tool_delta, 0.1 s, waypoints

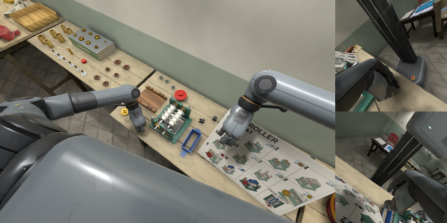R 229 500 178, 0 100 0, -62 0 -79, 22, tips 17 27 124, 25 66 125, 6 66 124, -13 40 67. L -163 724 313, -1 100 0, -49 -1 87, 14, tips 17 -32 123, 25 -63 124, 6 -62 124, -13 -40 60. Base. Head 22 60. Camera 1547, 0 87 50, 100 0 0

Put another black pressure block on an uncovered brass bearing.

R500500500500500500501t500500500i500499501m500500500r500500500 L500500480500499499487t502480493i499509497m500510495r500499498 B500500500 E501498
